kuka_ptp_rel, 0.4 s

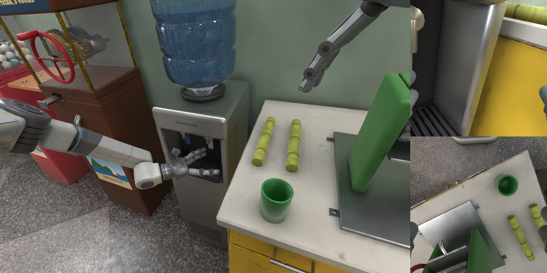R joints 99 16 -65 99 99 -115 -4, 491 6 1228, 0 0 -100, 0 100 0, 126, tips 0 -75 146, 12 74 147, -12 74 147. L joints 40 66 -86 71 -121 -48 -64, 561 408 798, 91 -41 -8, -39 -90 18, 126, tips 0 75 145, 12 -74 147, -12 -74 147. Torso joints 292. Camera 208 -27 1351, 50 62 -61, 73 -68 -9

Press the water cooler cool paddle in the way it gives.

R: PTP_REL {A1 0.01, A2 -0.05, A3 -0.02, A4 -0.05, A5 -0.01, A6 0.00, A7 0.01}
L: PTP_REL {A1 3.94, A2 -5.93, A3 -0.44, A4 -11.03, A5 -5.84, A6 -1.55, A7 7.96}
